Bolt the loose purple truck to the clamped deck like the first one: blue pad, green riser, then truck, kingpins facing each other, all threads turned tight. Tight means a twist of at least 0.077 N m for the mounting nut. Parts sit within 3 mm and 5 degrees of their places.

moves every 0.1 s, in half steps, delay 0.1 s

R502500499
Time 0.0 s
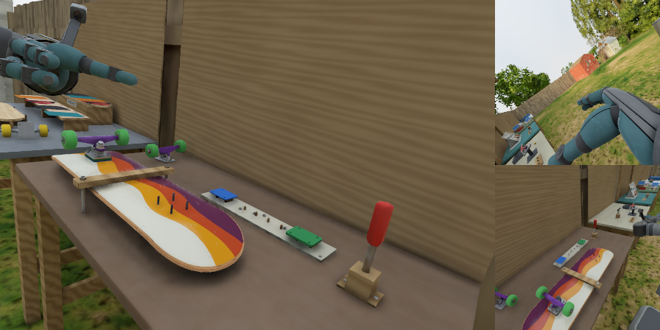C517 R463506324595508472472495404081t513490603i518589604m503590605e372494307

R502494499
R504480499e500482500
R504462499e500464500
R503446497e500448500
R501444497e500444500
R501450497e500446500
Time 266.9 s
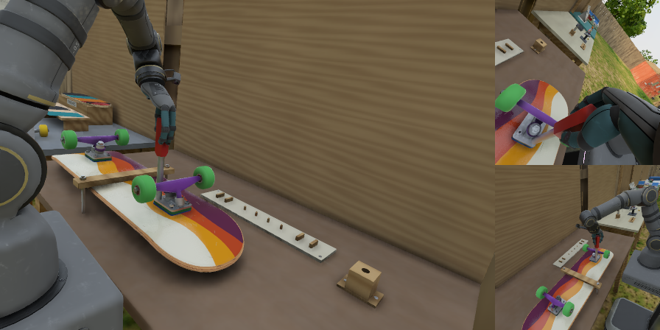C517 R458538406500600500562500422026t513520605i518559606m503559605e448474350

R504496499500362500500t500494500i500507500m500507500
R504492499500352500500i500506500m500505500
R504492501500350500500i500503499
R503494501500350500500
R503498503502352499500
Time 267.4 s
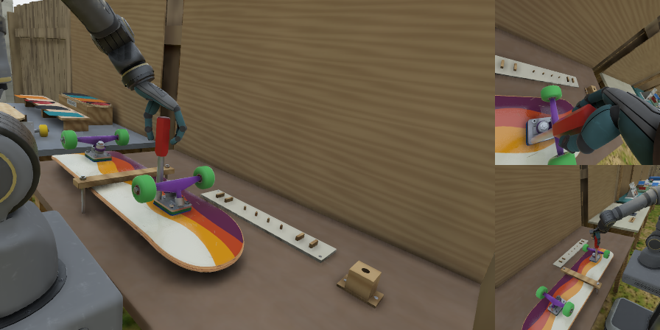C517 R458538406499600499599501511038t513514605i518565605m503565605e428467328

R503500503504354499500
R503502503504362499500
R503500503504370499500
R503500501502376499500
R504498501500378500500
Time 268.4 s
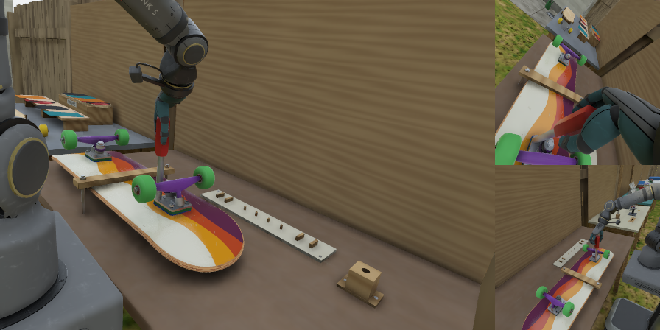C517 R457538406500600498451501587038t513514605i518565605m503565605e438468317

R502502499503348501500
R502502499503348501500
R502502499501356502500
R501500497499398503500
R501500497
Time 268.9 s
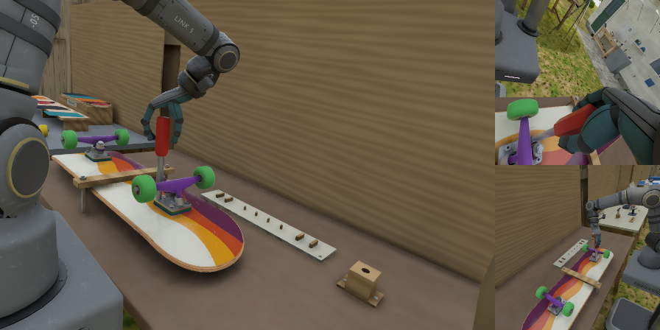C517 R458538406501600500400501497038t513514605i518565605m503565605e437472348

hold
hold
hold
R502500499500496500500t500504500i500498500m501498500
R502500499500492500500t500506500i500492500m501495500
R502500499500488500500t500506500i500491500
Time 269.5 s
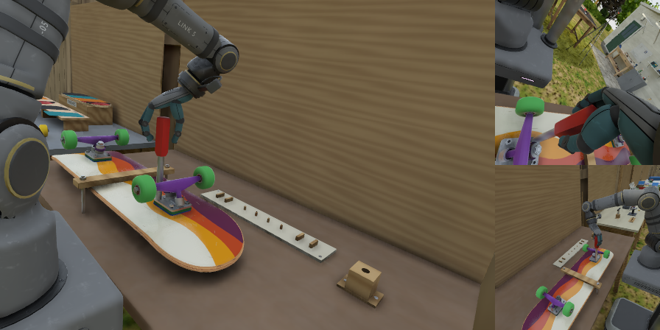C517 R458538406500600500402500482037t513515605i518565605m503564605e437474353

R502498499500488500500t500505500i500496500m500495500
R501498497501488502500t500504500i500497500m500496500
R501498497501496502500t500500499i500501500m500498500
R502500499500538500500t500506498i499496499e493490479
R502500499500588500500t501512497i499492498m500498499
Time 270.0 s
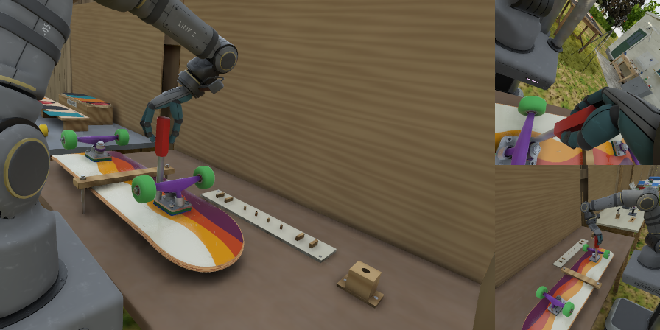C517 R457538406500600500403500475026t513520605i518558605m504558605e437475354

R500500500500626500500t501516496i499490497m500496498
R501498497500642500500
R502498499500644500500i500490497m500495498
R501496502501644502500i500490498m500495499
R503496503501642502500
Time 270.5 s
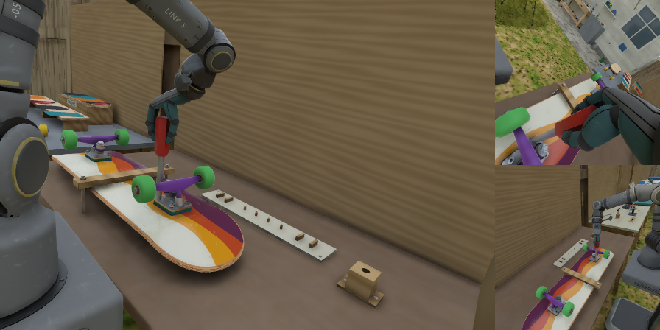C517 R457538406501600499416501554023t512522604i517557605m504558604e437468335

R503496503502640499500
R503498501502634499500
R503500501504626499500
R503500501504620499500
R504500501502618499500
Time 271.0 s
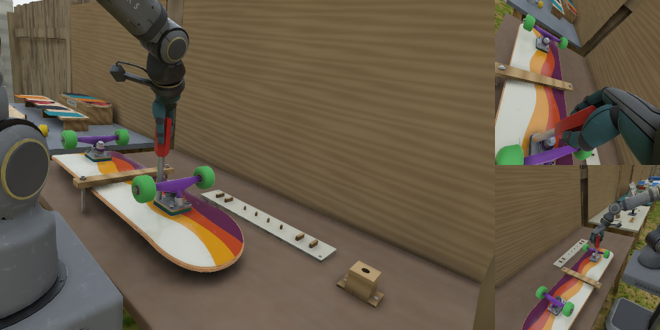C517 R457538406500600499500501600023t512522604i518556605m504558605e434469310

R503498501500620500500
R503498501500624500500
R501496504500632500500
R503496501502638499500
R503498501502642499500
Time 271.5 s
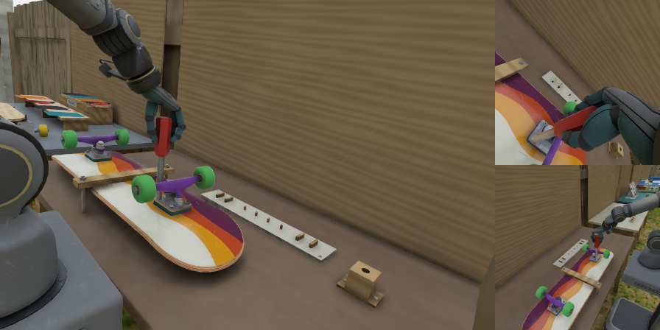C517 R458538406500600499578501563023t512522604i518556605m504558605e419469315

R502500499503644497500
R502500499501646497500
R502500499501646497500e636526624
R502500499500646500500
R500500500497638499500
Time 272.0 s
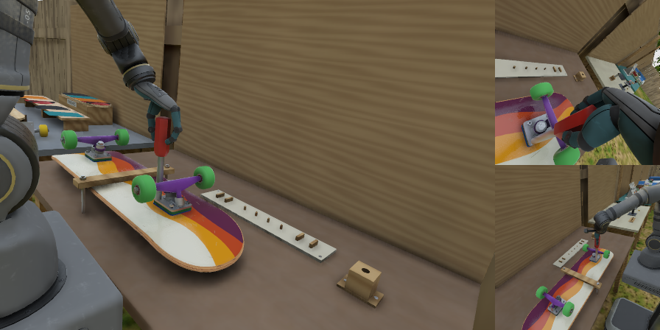C517 R458538406499600500593501463023t512522604i518556605m503558605e439469338

R497500499497598499500
R500500500497552499500
hold
R501498497
Rt503515496
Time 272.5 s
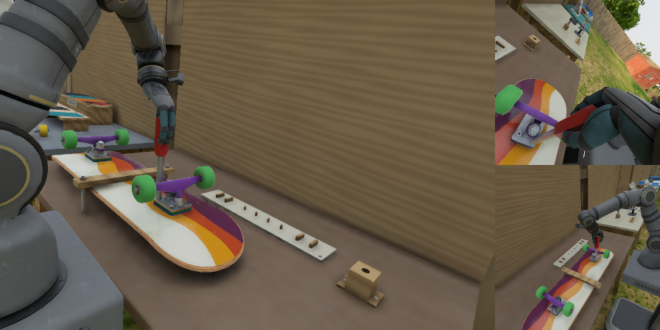C517 R458538406500600500552500414023t512522604i518556605m503558605e449475351

hold
Rt501508498i500495498m500498499
Rt499500500i500499500m500501500
R502500499500490500500t499499500i500501500
R502500499500474500500t500498500i500501500m500502500
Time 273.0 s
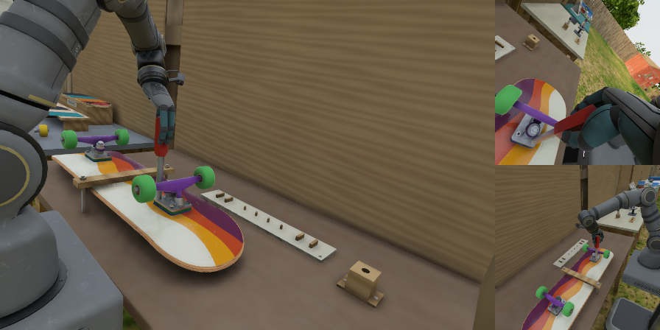C517 R458538406500600500552500414024t512521604i518557605m503559605e449475351

R501500497500442500500t500498500i500502500m500502500
R503500497500404500500t500498500i500503500m500503500
R503498497500374500500t500495500i500506500m500505500
R504494499500356500500m500504500
R502492499500350500500
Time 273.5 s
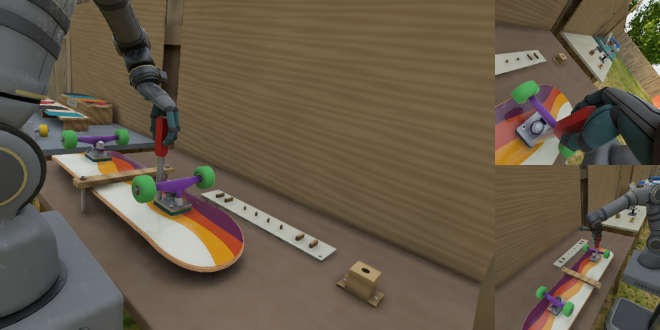C517 R458538406500600500586500448032t512517604i518561605m503563605e442470342

R503492501500350500500t501498500e375496372
R503496501500350500500
R503498503502352499500
R503500503504358499500
R503500503504368499500
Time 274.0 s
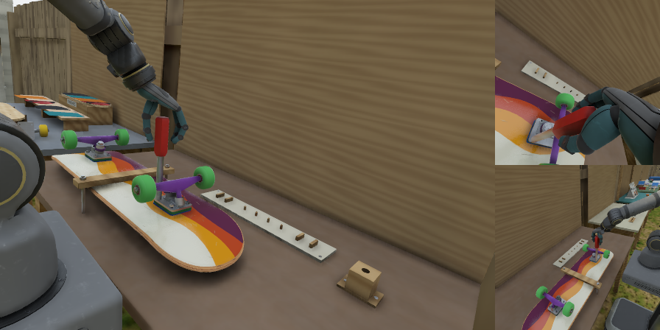C517 R458538406499600499585502552038t513514604i518564605m503565605e420469317

R503500503502374499500
R505498502502378499500
R505498502500376500500
R503496501500372500500
R503496501502364499500
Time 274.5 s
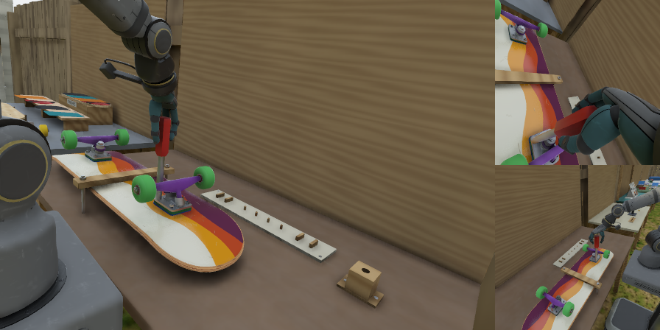C517 R457538406500600499508501600038t513514604i518565605m503565605e433469309

R502500499503356501500
R502502499503352501500
R502502499504350501500
R502502499503348501500
R504502499501348502500
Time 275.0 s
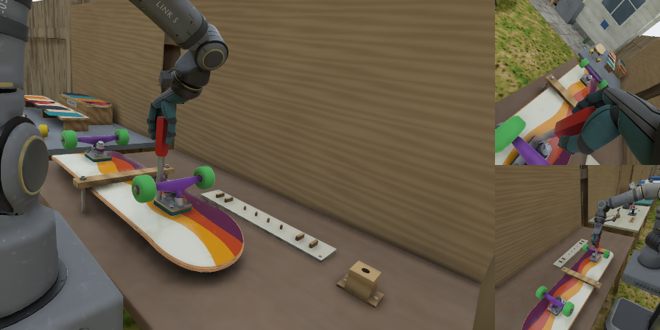C517 R457538406500600499418501557038t513514604i518565605m503565605e437468333

R502502499499374503500
R502500499499422503500
hold
hold
hold
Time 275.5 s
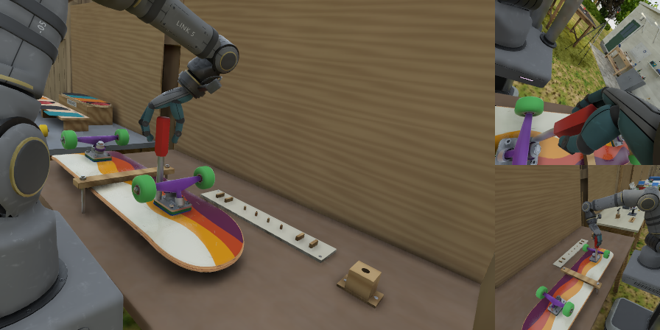C517 R457538406500600500402500483038t513514604i518565605m503565605e436474354

hold
R502500499500498500500t500505500i500495500m500495500
R501500497500496500500
R501500497500492500500t500505500i500495500m500495500
R502498499500492500500t500504500i500495500m500495500
R502498499500492500500t500504500i500496500m500495500
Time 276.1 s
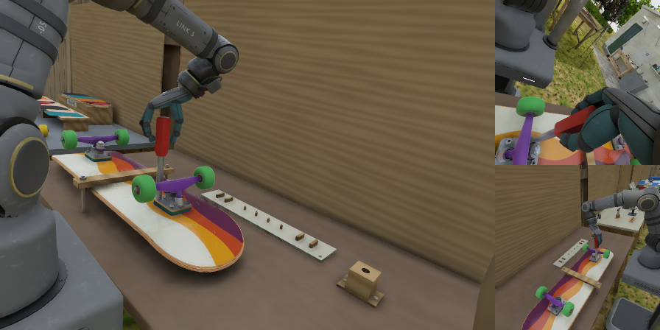C517 R457538406500600500402500480029t513518604i518560605m503560605e436475354

R502500499500500500500i500497500
R501502497500542500500m500500499
R501502497500590500500t500509498i500494498m500498499
R502500499502626499500t501516496i499491497m500496498
R502498499500640500500i499491497
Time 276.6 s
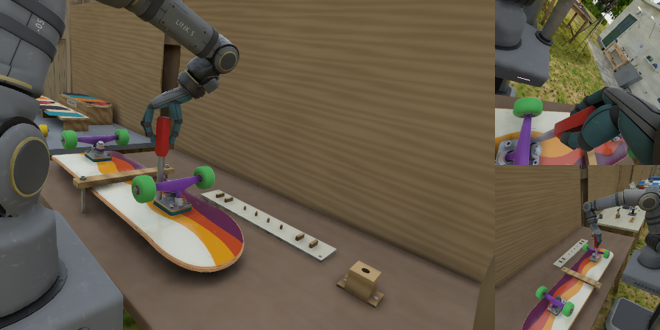C517 R457538406501600500400501497024t512520604i518556605m503558605e436473351

R503496501501644502500t503516496i499490498m500494499
R503496501501644502500
R503496501503642501500
R503498501502638499500i500490497
R503500501502630499500
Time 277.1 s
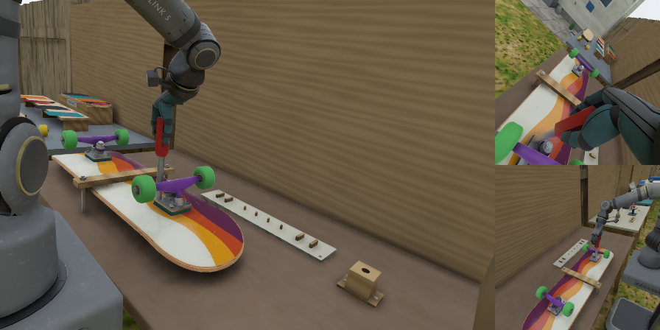C517 R457538406500600499447501585023t513521604i517556605m503557605e439467320

R503500503502624499500
R503500503502618499500t502515496i499491497
R504500501502616499500
R503498501502618499500
R503498501500624500500
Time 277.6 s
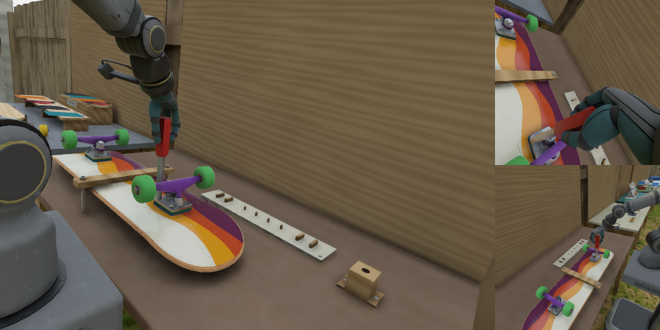C517 R458538406500600500535500594023t513521604i518556605m503557605e428469309

R501498502500632500500
R503498501502638499500
R502498499501642497500
R502500499501644497500
R500500500502646499500
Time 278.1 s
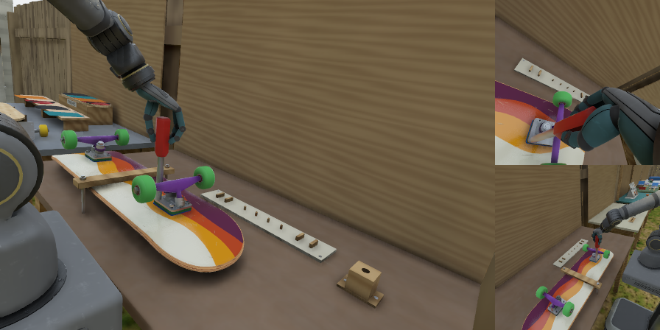C517 R458538405500600499597501525023t513521604i517556605m503557605e422468323

R502500499502646499500e627526623
R503500501501644497500
R500500500497636499500
R500500500497596499500
R499500498497552499500
